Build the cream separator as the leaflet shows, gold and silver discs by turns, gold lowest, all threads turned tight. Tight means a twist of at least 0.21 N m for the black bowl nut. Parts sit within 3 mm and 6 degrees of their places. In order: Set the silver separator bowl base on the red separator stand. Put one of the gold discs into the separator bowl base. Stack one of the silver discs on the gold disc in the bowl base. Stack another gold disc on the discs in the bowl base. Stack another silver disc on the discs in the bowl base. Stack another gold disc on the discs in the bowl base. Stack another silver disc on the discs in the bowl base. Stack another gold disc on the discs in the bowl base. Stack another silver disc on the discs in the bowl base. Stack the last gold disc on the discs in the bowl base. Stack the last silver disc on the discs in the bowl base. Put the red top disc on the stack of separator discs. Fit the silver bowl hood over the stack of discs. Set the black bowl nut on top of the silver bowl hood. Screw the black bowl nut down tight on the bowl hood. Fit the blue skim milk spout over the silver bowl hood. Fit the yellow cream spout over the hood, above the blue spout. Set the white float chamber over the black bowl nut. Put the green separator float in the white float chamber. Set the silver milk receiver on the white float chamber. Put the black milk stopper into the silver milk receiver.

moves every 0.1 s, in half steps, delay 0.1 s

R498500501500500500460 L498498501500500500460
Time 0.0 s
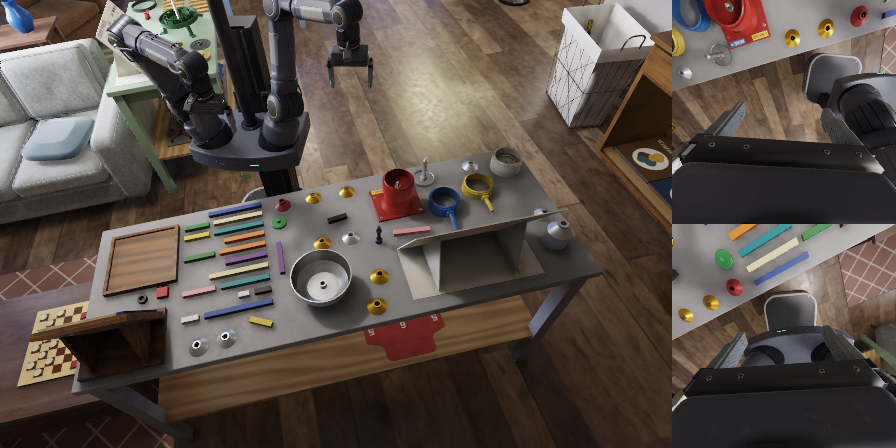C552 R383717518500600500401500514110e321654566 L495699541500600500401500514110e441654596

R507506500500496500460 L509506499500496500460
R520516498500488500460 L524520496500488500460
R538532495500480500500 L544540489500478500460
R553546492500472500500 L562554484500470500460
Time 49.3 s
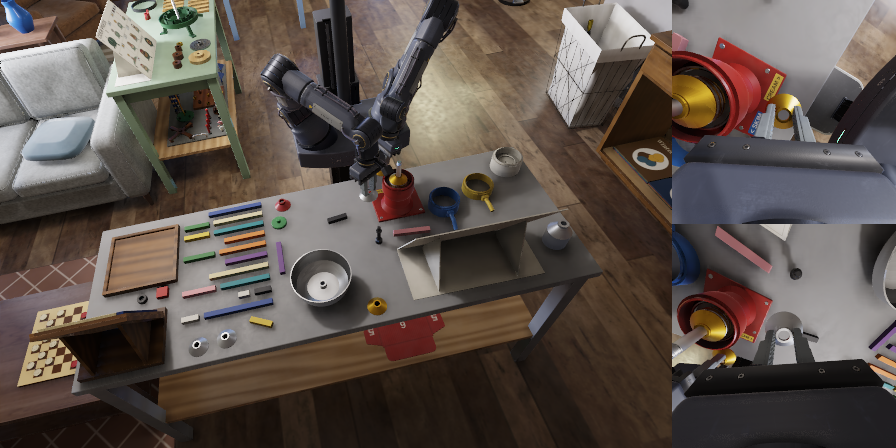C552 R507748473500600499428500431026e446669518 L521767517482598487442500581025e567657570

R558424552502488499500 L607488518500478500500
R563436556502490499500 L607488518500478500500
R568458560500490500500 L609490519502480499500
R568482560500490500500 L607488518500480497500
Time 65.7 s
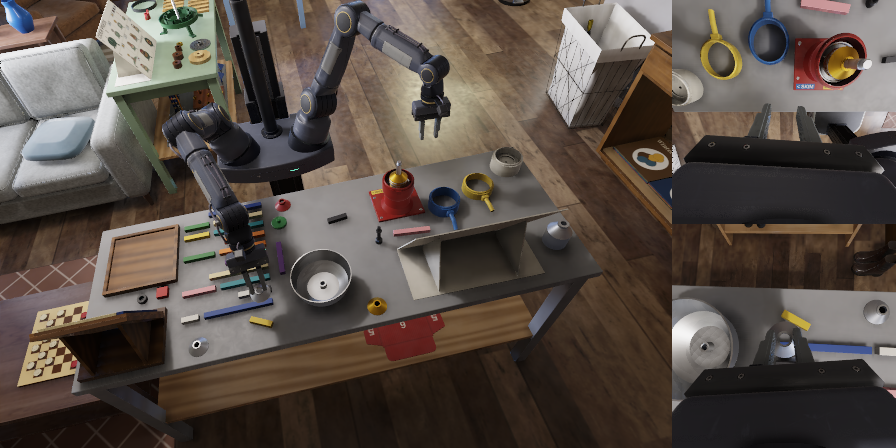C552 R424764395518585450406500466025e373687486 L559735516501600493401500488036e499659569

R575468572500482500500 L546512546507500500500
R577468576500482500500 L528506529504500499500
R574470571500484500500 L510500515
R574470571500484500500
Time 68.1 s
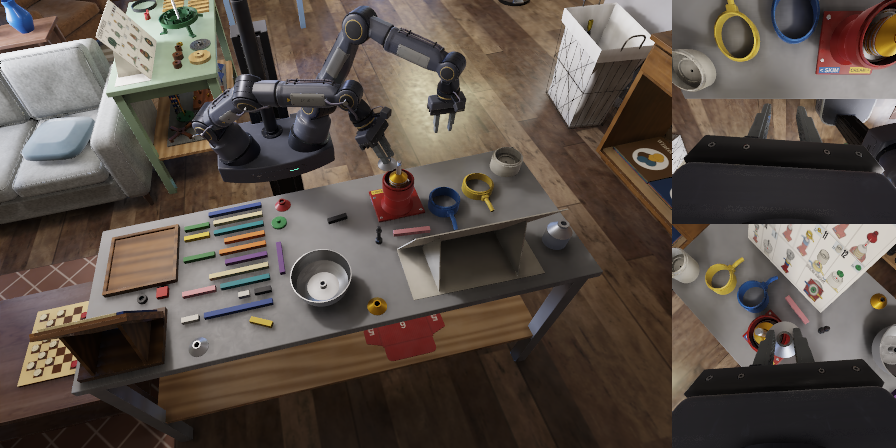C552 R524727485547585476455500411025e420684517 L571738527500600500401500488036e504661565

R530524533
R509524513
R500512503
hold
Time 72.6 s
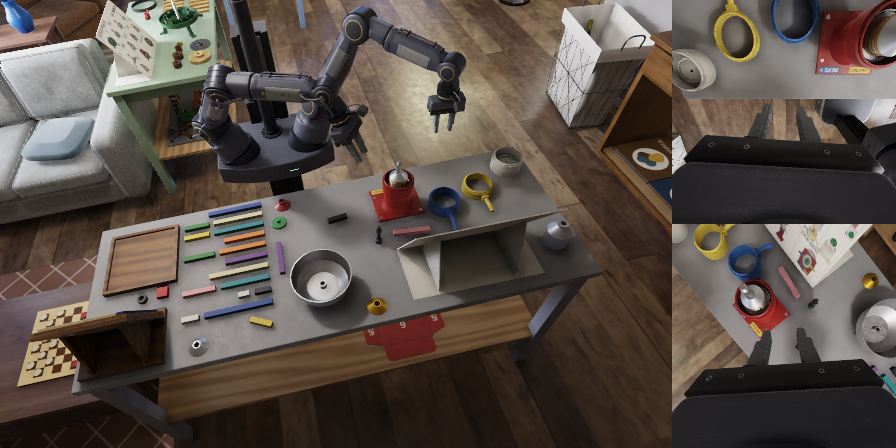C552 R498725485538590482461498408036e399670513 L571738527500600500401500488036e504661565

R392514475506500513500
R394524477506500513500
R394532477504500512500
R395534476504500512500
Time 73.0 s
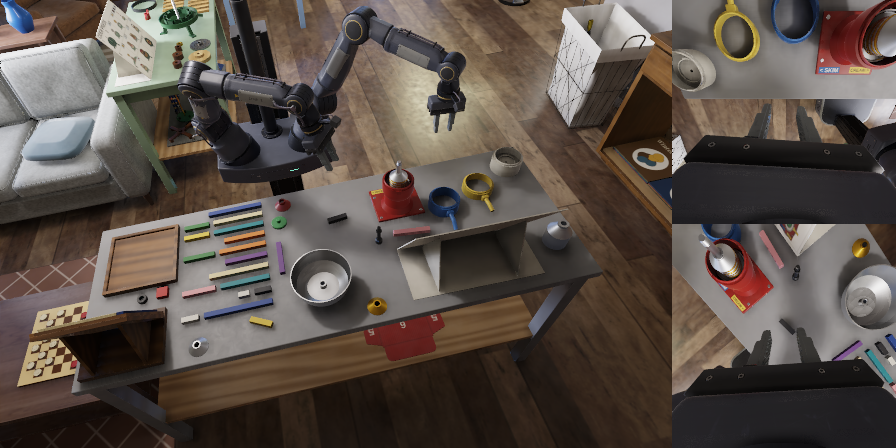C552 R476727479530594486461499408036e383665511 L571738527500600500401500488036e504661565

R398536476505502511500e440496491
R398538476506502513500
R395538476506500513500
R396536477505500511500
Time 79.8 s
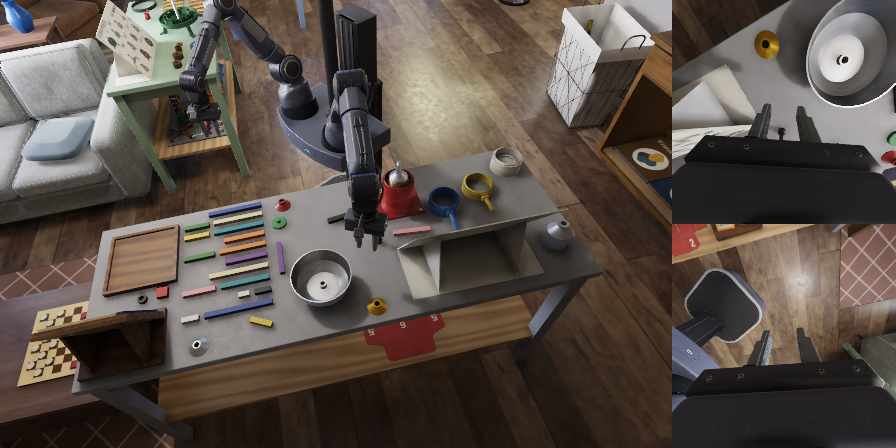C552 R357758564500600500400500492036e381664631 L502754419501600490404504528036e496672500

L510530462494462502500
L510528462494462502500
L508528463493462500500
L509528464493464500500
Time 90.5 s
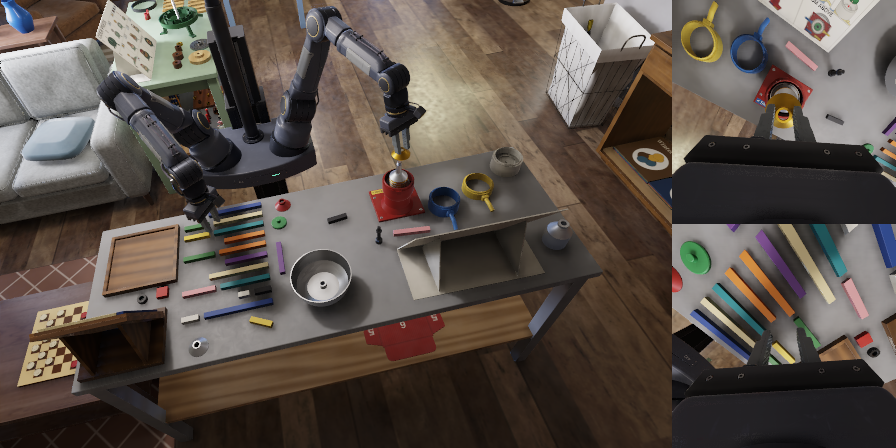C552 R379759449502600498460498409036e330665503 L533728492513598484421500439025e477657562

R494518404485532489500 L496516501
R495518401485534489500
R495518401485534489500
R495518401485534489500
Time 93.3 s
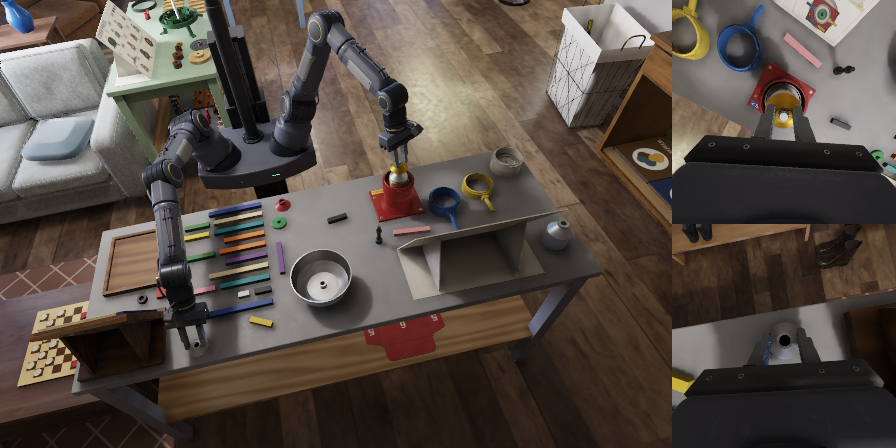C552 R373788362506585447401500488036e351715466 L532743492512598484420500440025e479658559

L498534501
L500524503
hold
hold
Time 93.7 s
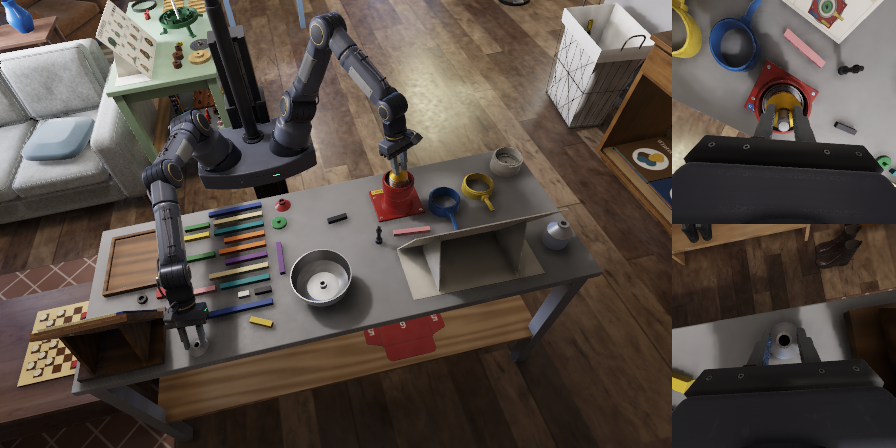C552 R373788362506585447401500488036e351715466 L532750492512598484420500440025e480659556

L498500501
hold
R500498503500500500464 L498500501500500500510
hold
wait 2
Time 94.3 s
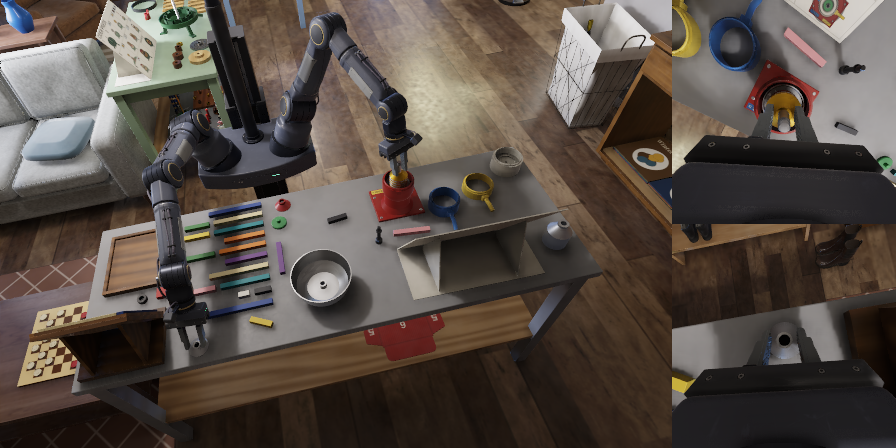C552 R373788362506585447401500488036e351715466 L532750492512598484420500440035e480659556

hold
hold
R498498501 L498496501
R500482503 L498484501
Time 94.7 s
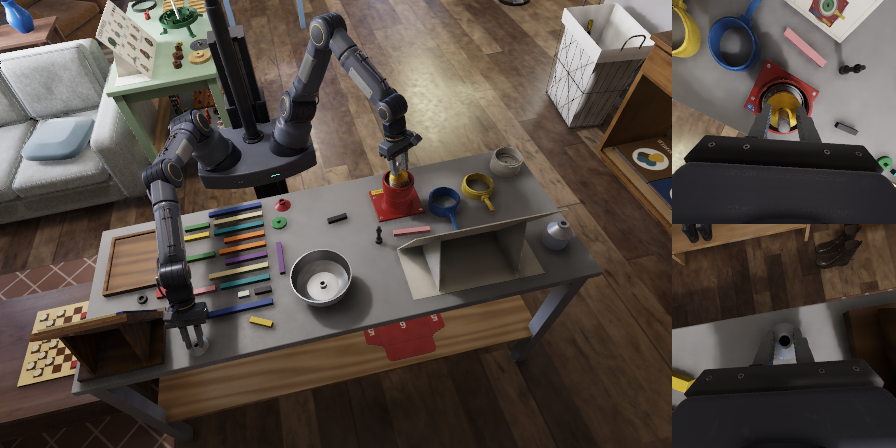C552 R373787362506585447401500488026e351715466 L532751492512598484420500440035e480659556

R500460507500498500500 L498468501
R500434524500490500500 L498446504
R502424548500482500500 L498432504
R504422568500474500500e444404539 L498424501
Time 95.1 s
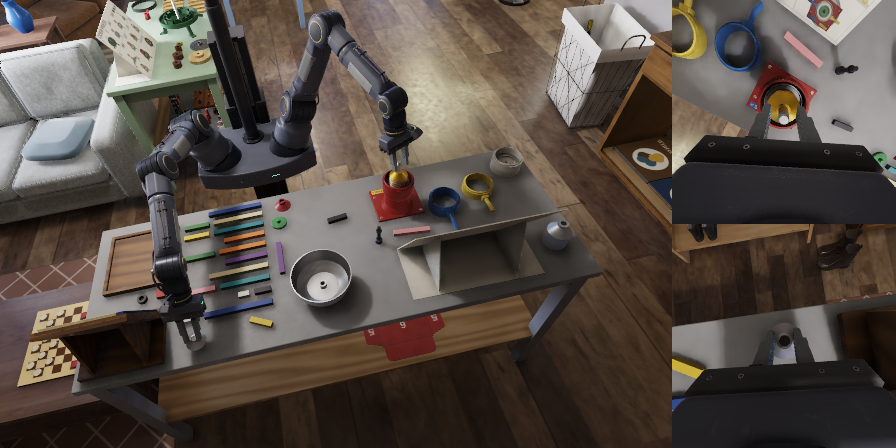C552 R374778365508585448401500484026e349709468 L532743492512598484420500440035e479658558

R507430583500468500500e436410547 L498428501
R506440589500464500500e435420550 L498444501
R505448591502464499500 L498462501
R505452591502464499500 L500480500
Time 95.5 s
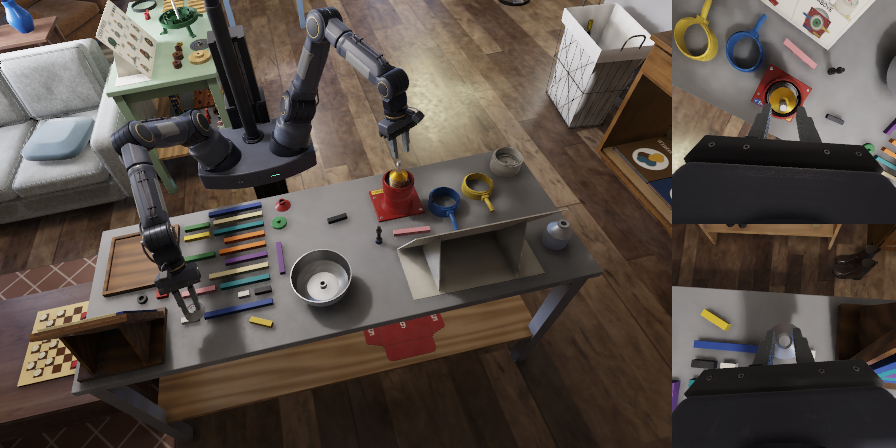C552 R375764382520584450408499461026e337689478 L532729492512598484420500440035e477657562

R505452594502462499500 L498492501
R505450594500462500500
R505450594502462499500
R505452594502462499500
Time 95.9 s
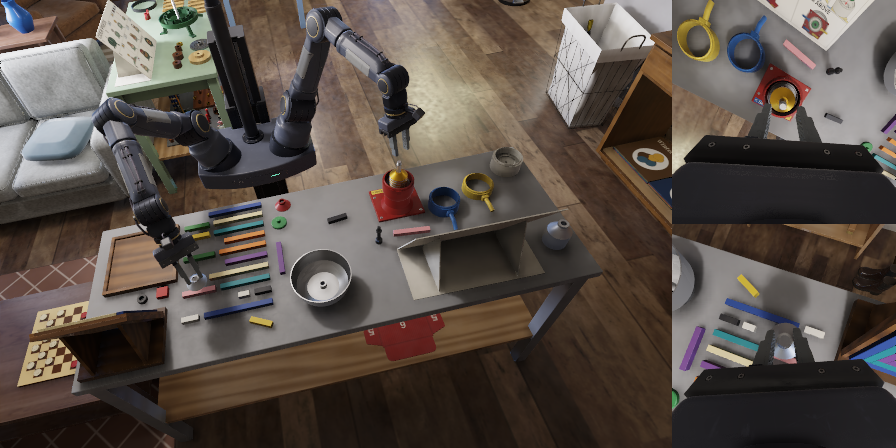C552 R377754402533584458421499438026e325677490 L532728492512598484420500440035e477657562

R505452594503462500500
R504450597500462500500
R504450597500462500500
R503452595502462499500
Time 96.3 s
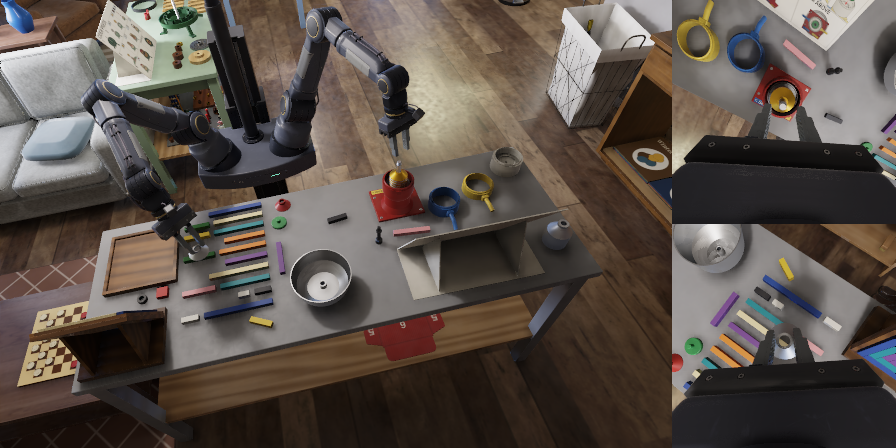C552 R378744421542585468441499420026e316670503 L532728492512598484420500440035e477657562

R503450595502462499500
R503450595502462499500
R504452593502464499500
R502452591502464499500
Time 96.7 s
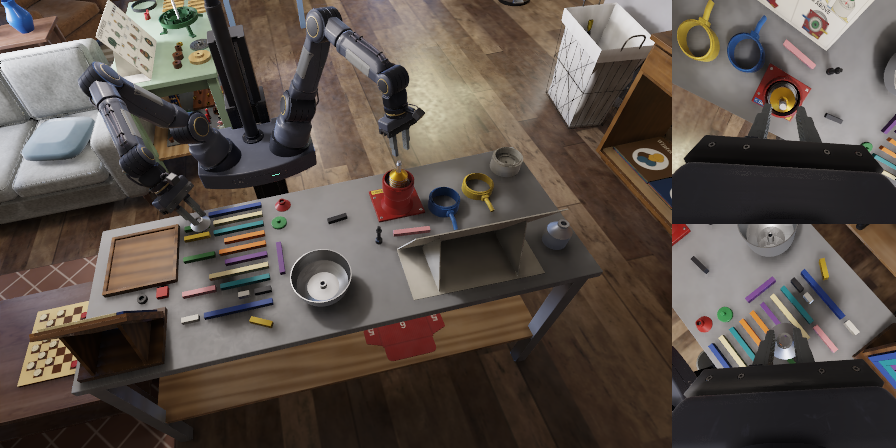C552 R379734441550585481464499407026e312664516 L532728492512598484420500440035e477657562

R501456585500466500500
R502464567500474500500
R500474546502482499500
R500486524502490499500
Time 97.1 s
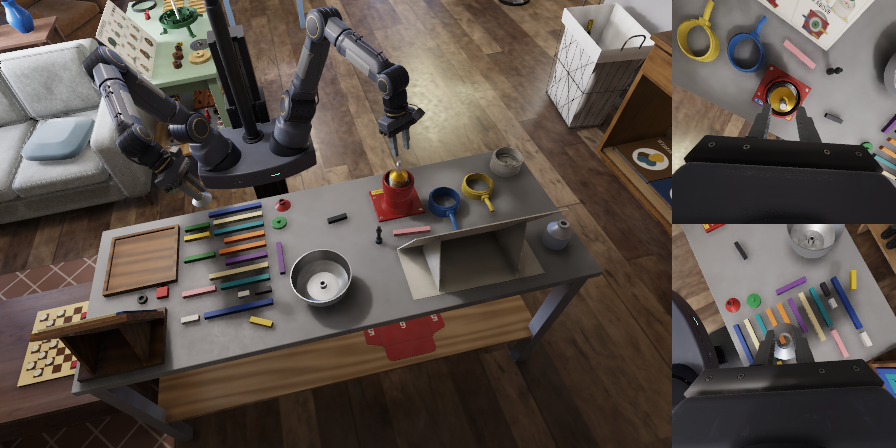C552 R380726457552585491485499401026e313659529 L532728492512598484420500440035e477657562

hold
R500498503
hold
hold
B500504500
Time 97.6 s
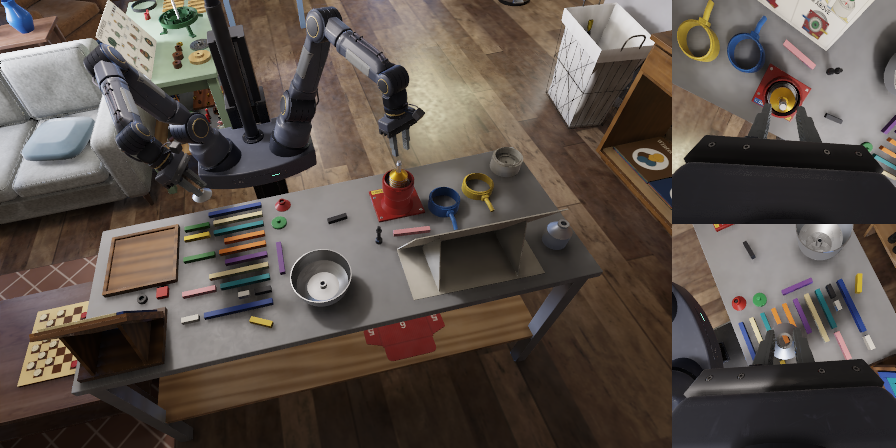C552 R380725459553585493488500401026e314658531 L532728492512598484420500440035e477657562

B500510500
B500518499
B500525499
B500532499
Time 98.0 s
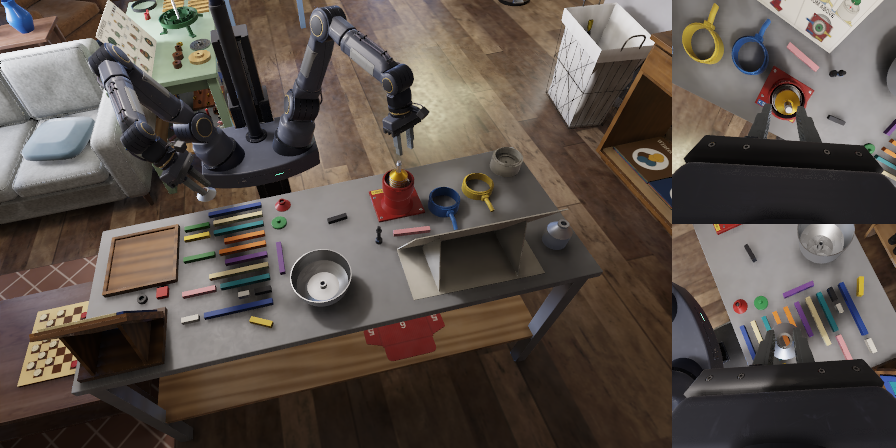C552 R384725460553585493488500401026e317658532 L536728493512598484420500440035e481657562

B500538499
L502500503 B500544499
B500551498
B500557498
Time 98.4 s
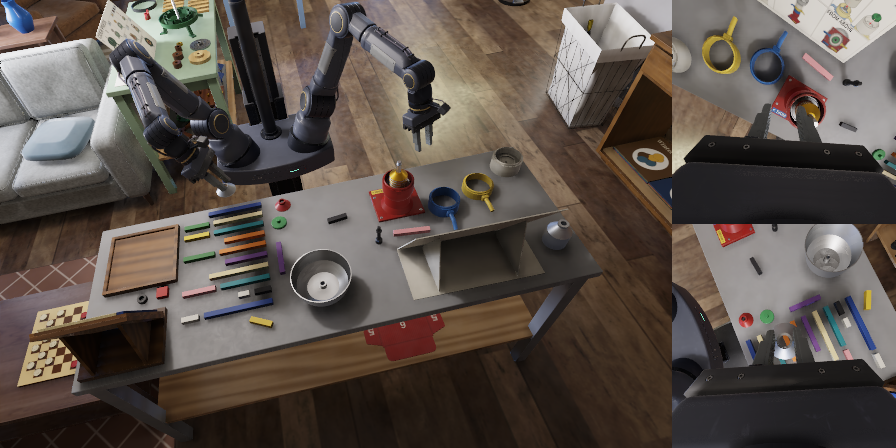C552 R400725464553585493487500401026e332658535 L553728496512598484420500440035e496657566

B501561498
B501565498
B500567498
B500570498
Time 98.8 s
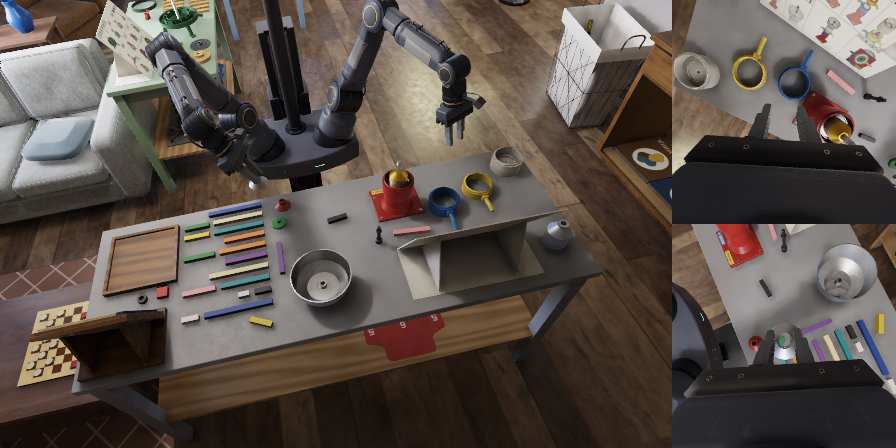C552 R426725469553585493487500401026e357658541 L578728501512598484419500441035e521657570

B500572497
B501573497
B500574497
B500574498
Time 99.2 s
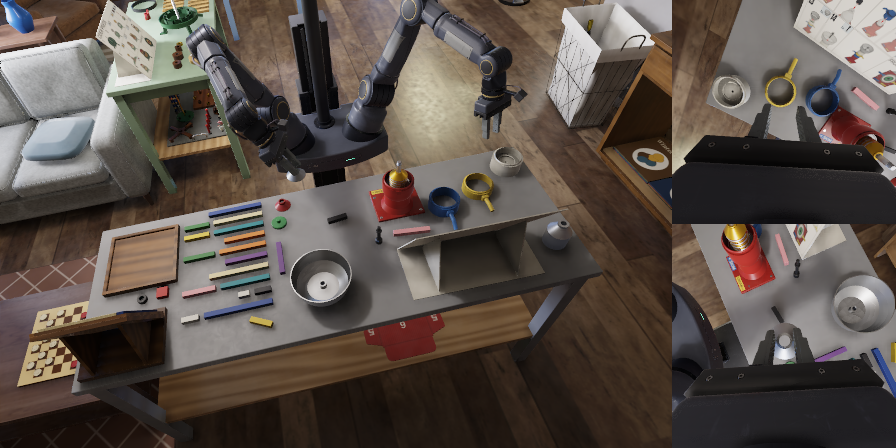C552 R455725476553585492486500401026e387658548 L608728506512598484419500441035e550657576

B500573498
B501571498
B501568498
B500565498
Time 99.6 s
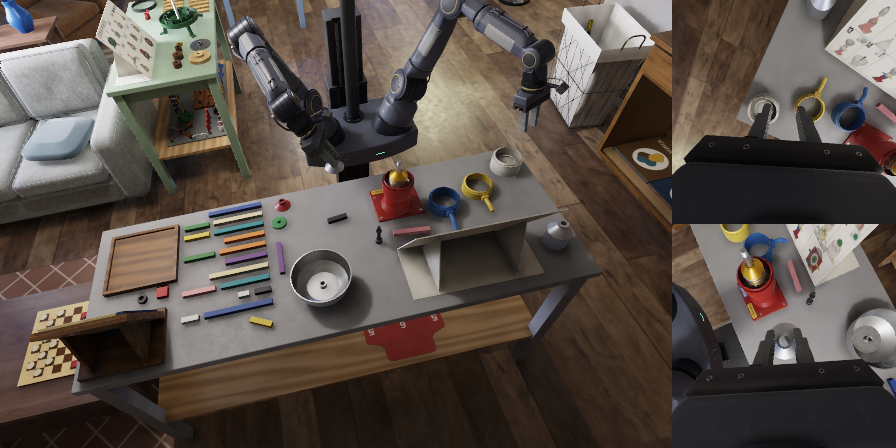C552 R485725482553585492485500401026e417658555 L638728511511598484419500442035e581657582

B500561498
B500557498
B500551498
B500546498
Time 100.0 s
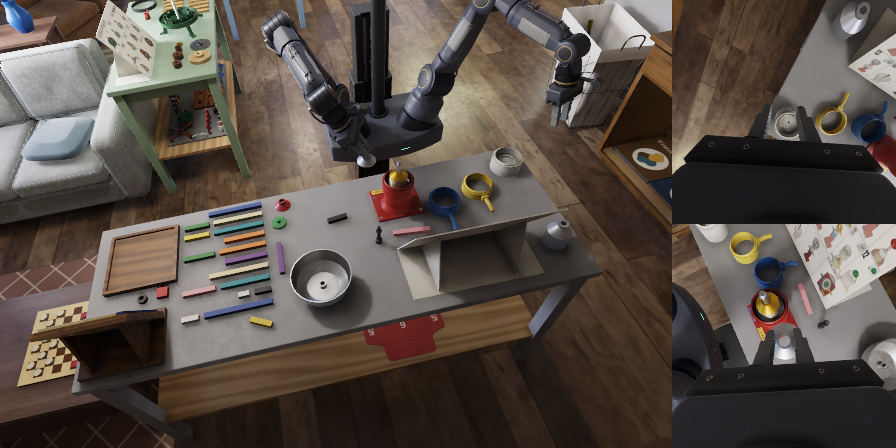C552 R509725487552585492485500401026e442658561 L662728515511598484418500442035e607657586

B500541498
B500534499
B500526499
B500520500
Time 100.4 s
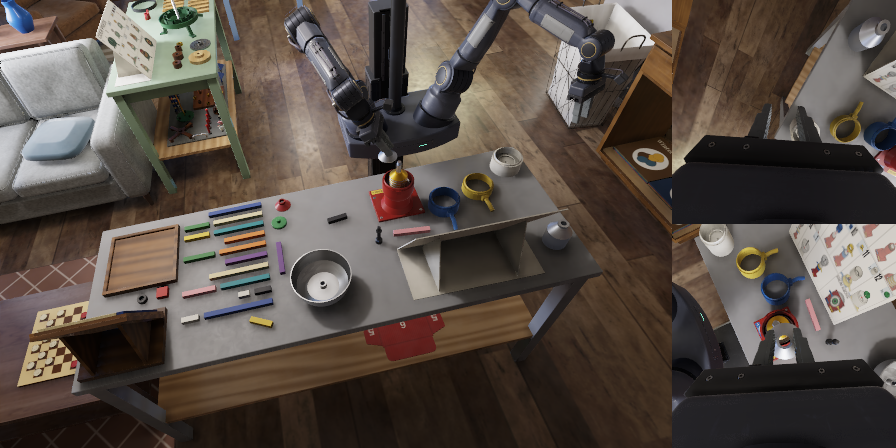C552 R525725490552585491484500401026e459658564 L678728518511598484418500443035e624657589

B500512500
hold
hold
hold
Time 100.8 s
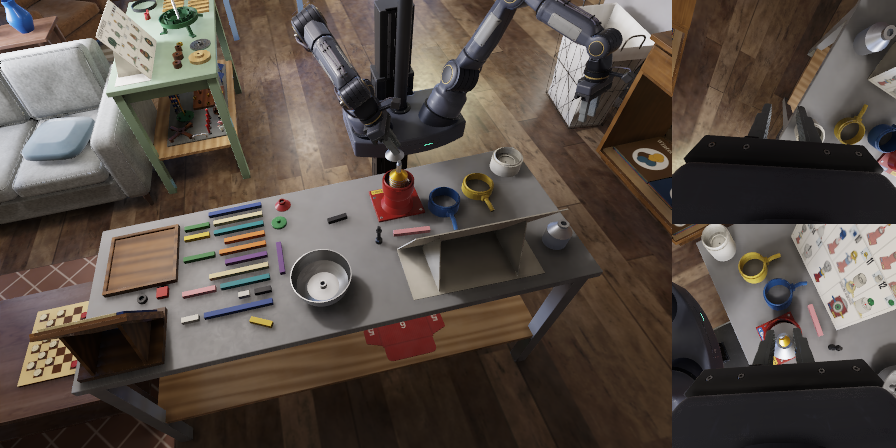C552 R529725491552585491484500401026e465658565 L682728519511598484418500443035e630657590

hold
hold
hold
hold
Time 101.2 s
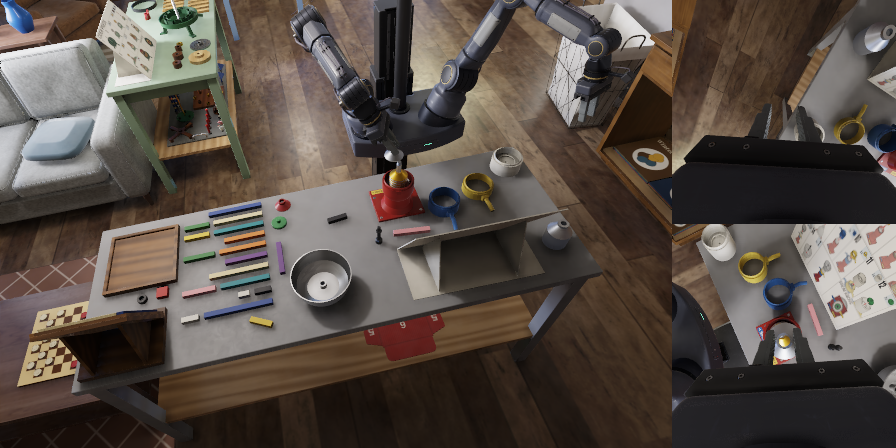C552 R529725491553585491484500401026e465658565 L682728519511598484418500443035e629657590

R510510508
R521520512500498500500
R521528512
R514528510500498500500
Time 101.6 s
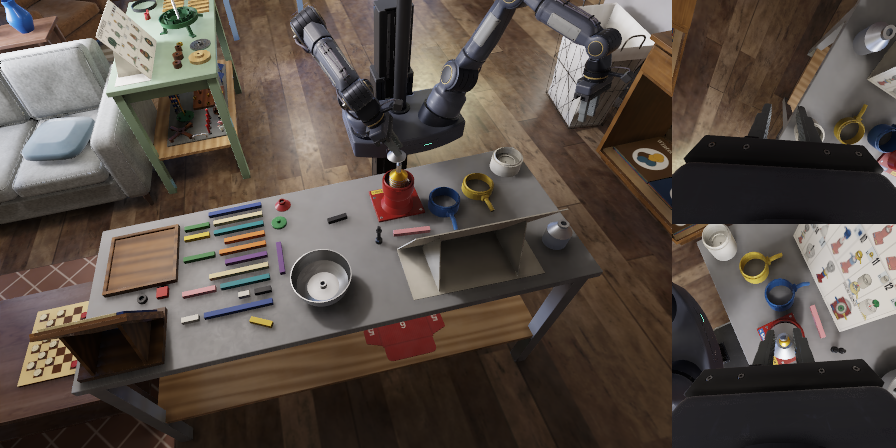C552 R532728492553585492485500401026e465659564 L682728519511598484418500443035e629657590

R506516505
hold
R498500501
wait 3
R501514502
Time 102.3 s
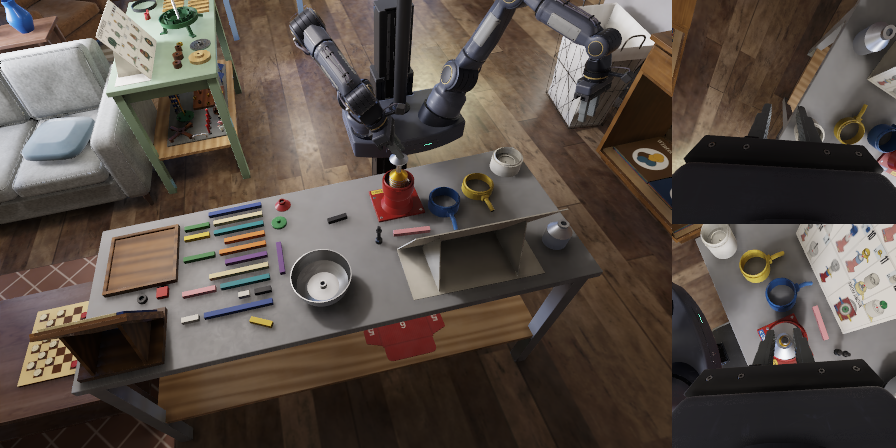C552 R533731493553585492486500401026e464659563 L682728519511598484418500443035e629657590

R501530502
R501536502
R498530501
R500528503
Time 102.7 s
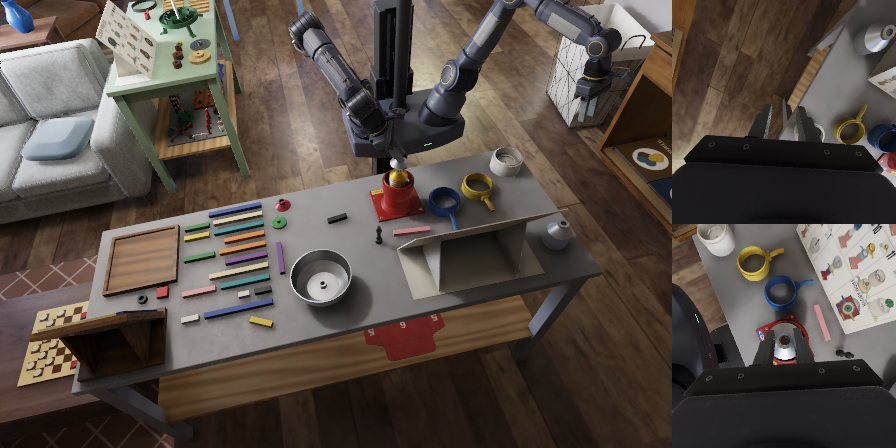C552 R533736493553585492486500401026e464660560 L682728519511598484418500443035e629657590

R498528501
R498534501
R498536501
R500530503
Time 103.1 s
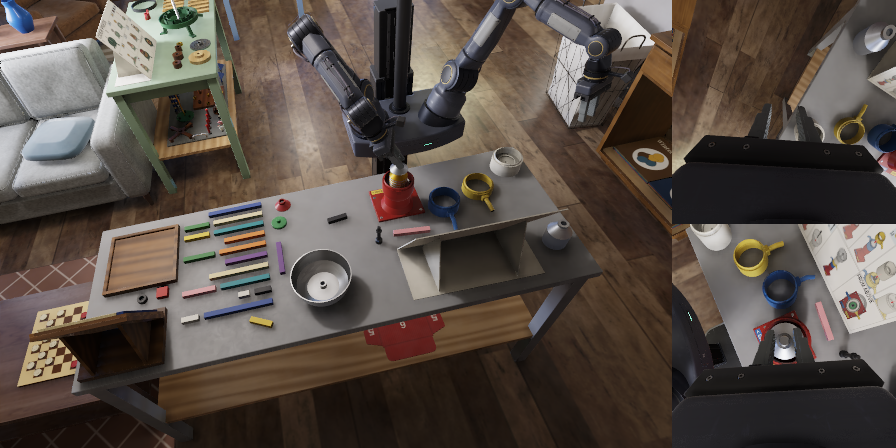C552 R533743493553585492486500401026e462662557 L682728519511598484418500443035e629657590

R500522503
R498510501
hold
hold
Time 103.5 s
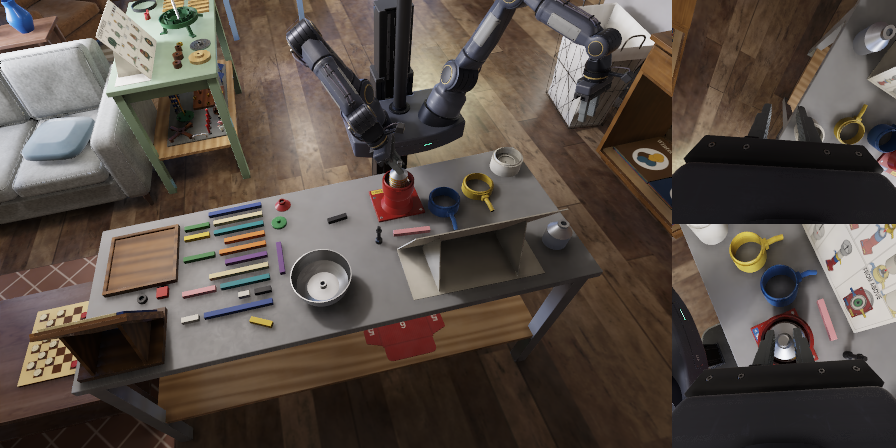C552 R533748493553585492486500401026e462663554 L682728519511598484418500443035e629657590

R500500503500500500511
hold
hold
hold
R498488501 L495502493500504500540
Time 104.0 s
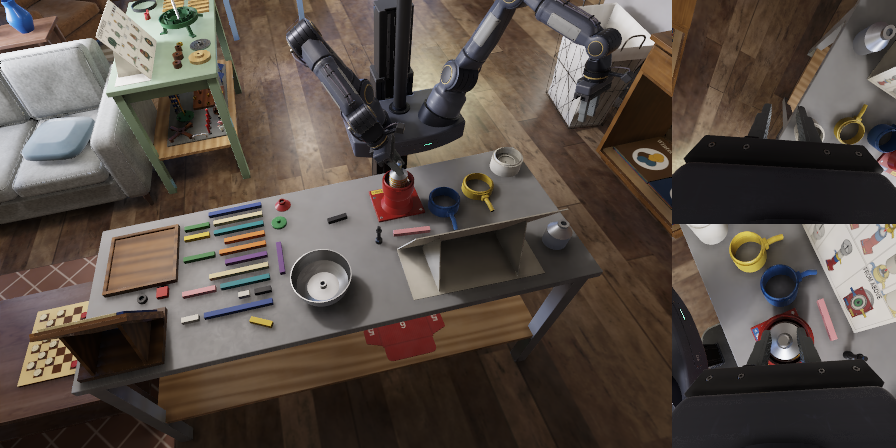C552 R533748493553585492486500401037e462663554 L682728519511598484418500443035e629657590

R497470502 L490508475497510500540
R487450502501506502500 L481518452494518499540
R467438501503516505500 L475528432494528499540
R448448502505524507500 L468534415494534499540
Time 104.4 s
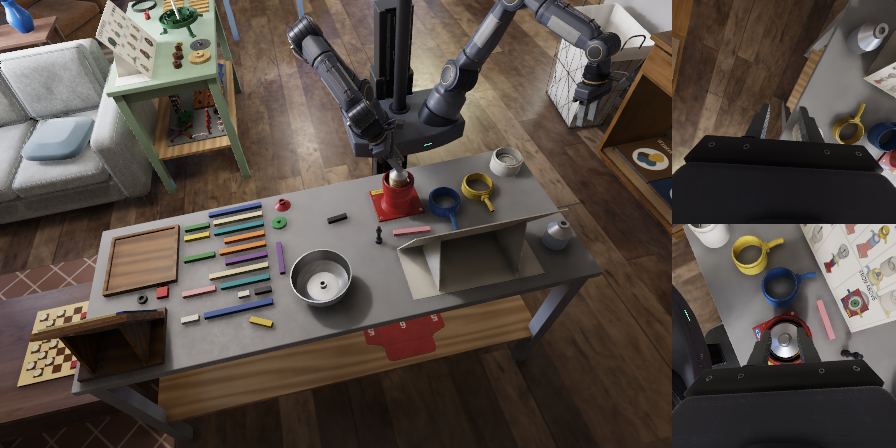C552 R532743493552585492484500401037e463661558 L680730513510598482414499449048e630658587

R435478501506530508500 L466534409493536500530
R425504501506536508500 L464536406492538499500
R423518502506536508500 L465536408492538499500
R425524504505536511500 L466534409492536499500
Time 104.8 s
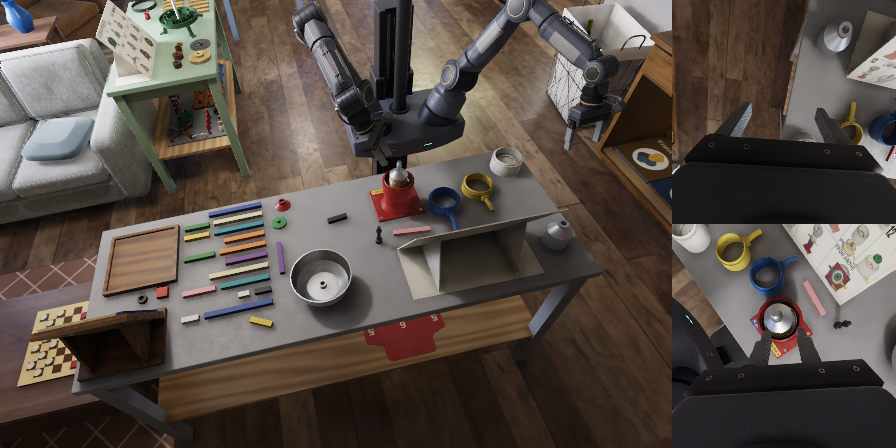C552 R520737493545588485463503407037e467657570 L673738494505597475404498473092e633662575

R426528503505534511500 L466534409492536499500
R425530504507536510500 L465536408492536499500
R425528504507536510500 L463536409493536500500
R423528505507536510500 L463536409493538500500
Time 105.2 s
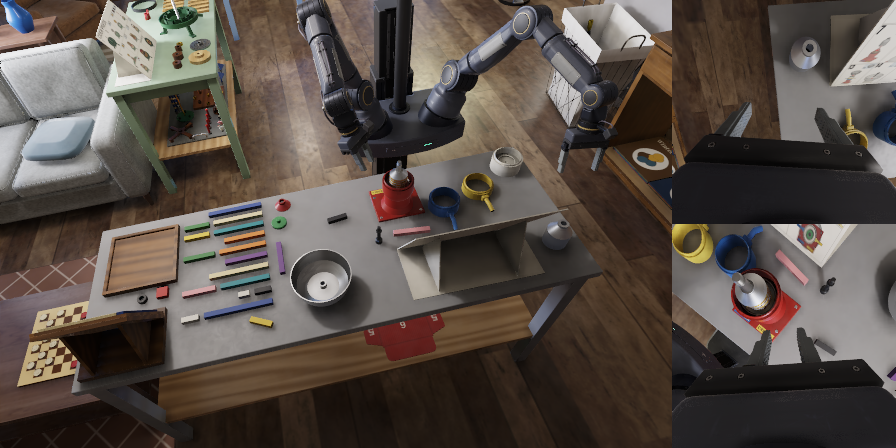C552 R504743493534592478440503420037e469655575 L666746474498595470400498500092e635670561

R425528504507534510500 L466536409492536499500
R423530505509534509500 L465542412492536499500
R426530505507534507500 L468546420492532499500
R424530507507536507500 L475546437493526500500
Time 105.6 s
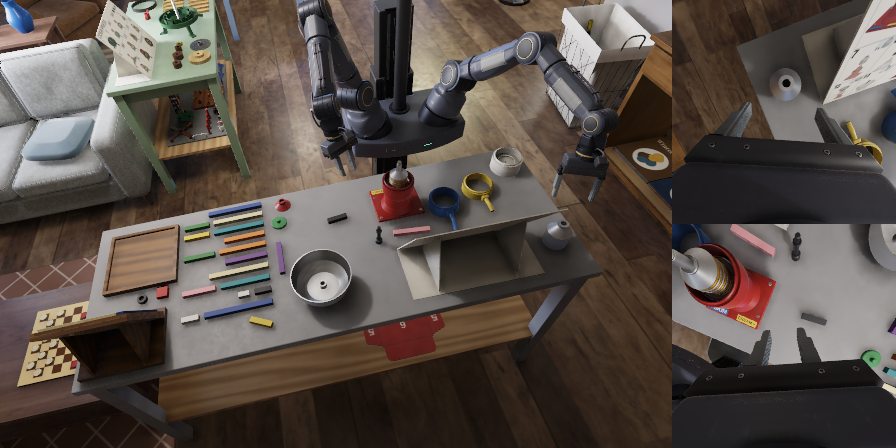C552 R488749494522595476422503438037e470655576 L658754455490594467404499527092e637683546

R424528507509536506500 L485542464496516501500
R424528507511536505500 L494530485
R427528507509536503500 L498512497
R427528507509536503500
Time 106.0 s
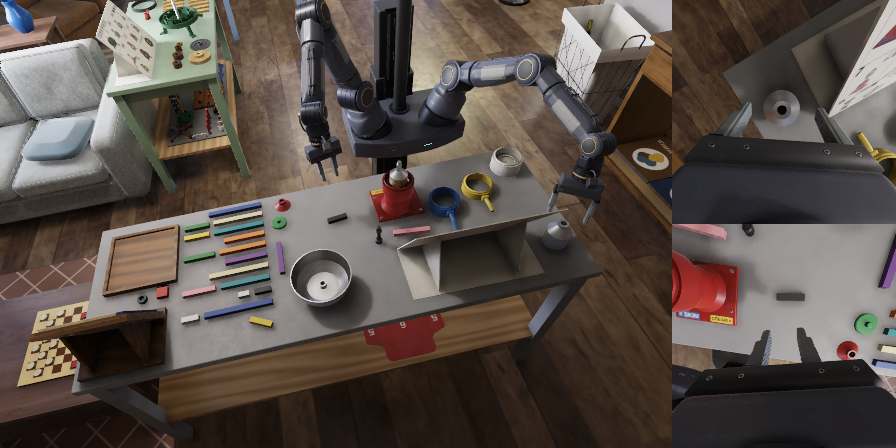C552 R472756495512597479408503461037e468656573 L654763445485593466408500539092e638694538

R425528508511536502500
R427528507511536502500
R427528507511536502500
R427528507511536502500e467520474
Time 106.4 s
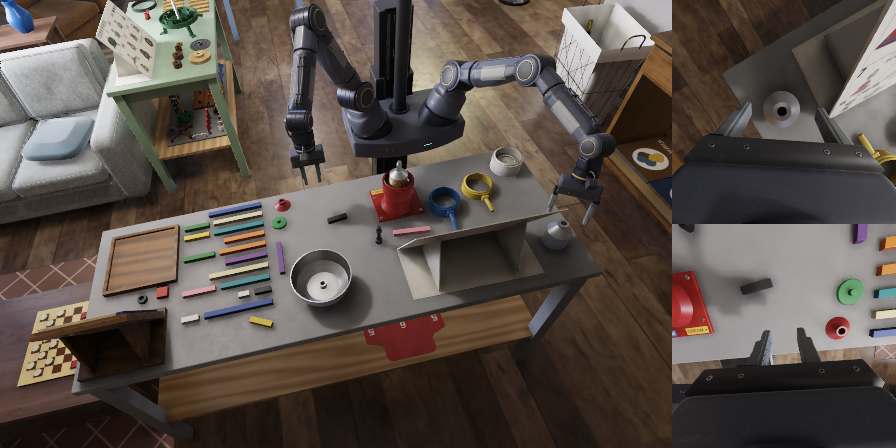C552 R456762496506599484401504487037e464658569 L654764445485593466408500539092e638694538

R427528507511536502500
R428530509511536502500
R430530508511534502500
R428534509510534500500
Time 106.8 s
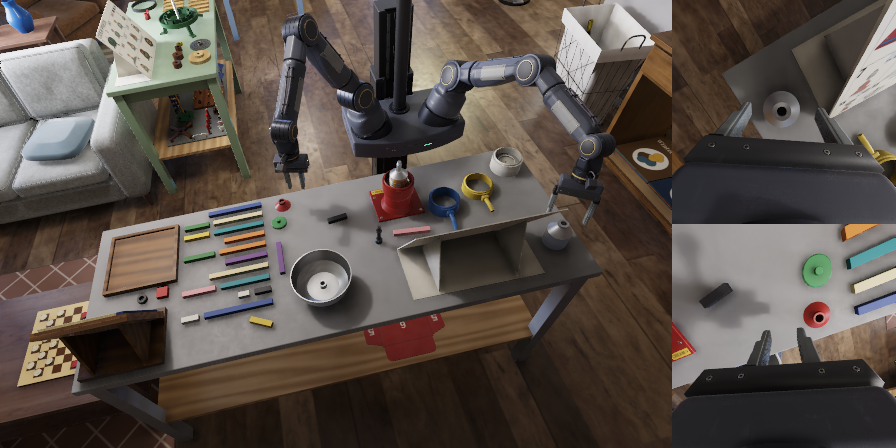C552 R441768497502600491401503513037e457663563 L654764445485593466408500539092e638694538

R432540508510534500500
R449542507508526501500
R469540505506516501500
R485530503503508500500
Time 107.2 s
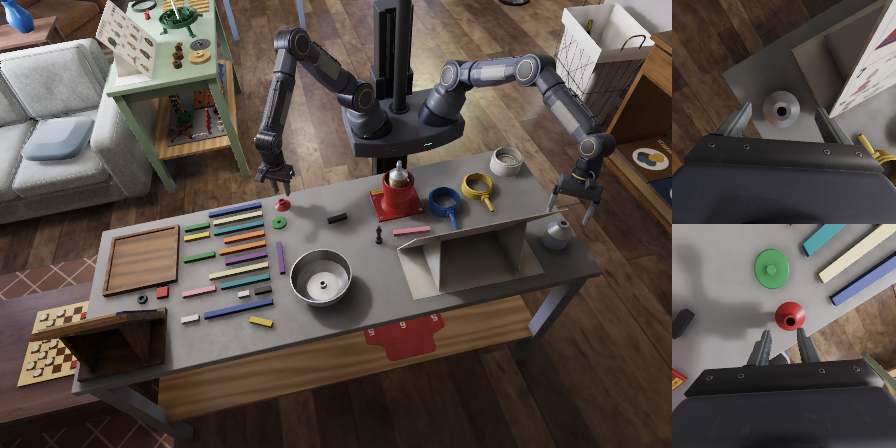C552 R427777499500600499407501536037e451669556 L654764445485593466408500539092e638694538

hold
hold
R501498502
hold
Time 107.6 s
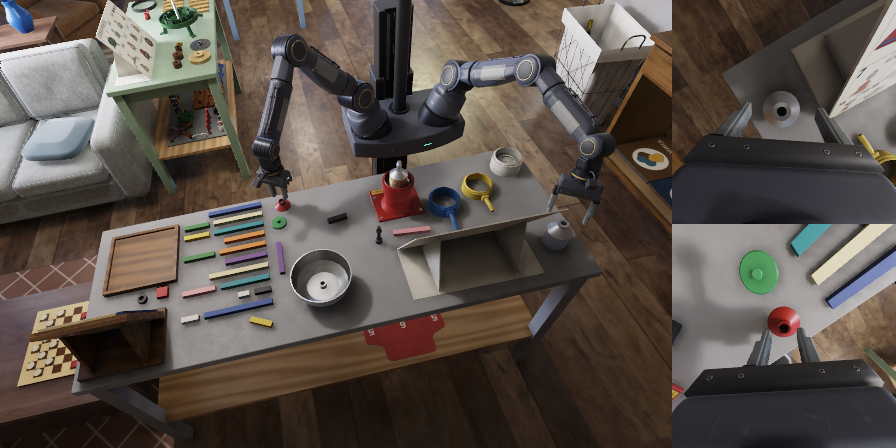C552 R425781499500600500408500539037e449671554 L654764445485593466408500539092e638694538

hold
hold
L502498503
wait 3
R500512503 L501520502
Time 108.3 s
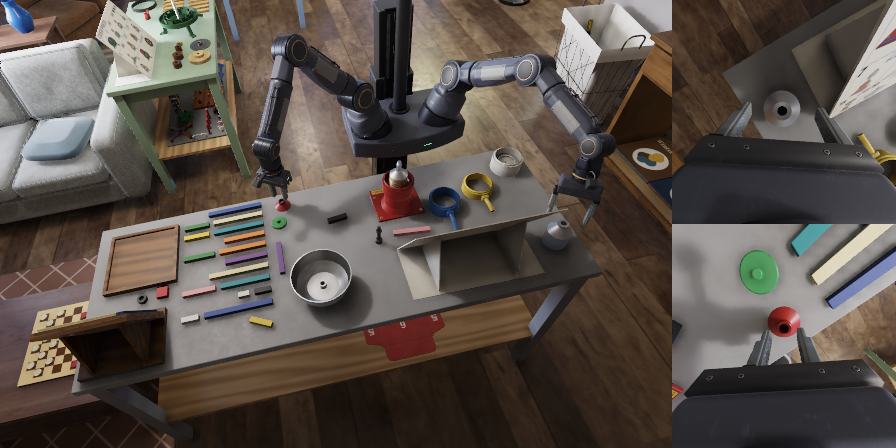C552 R425781499500600500408500539037e449671554 L654764445485593466408500539092e638694538

R500528503 L501542502
R501536502 L501568502
R501532502 L502574499
R501518502498500501500 L501568502
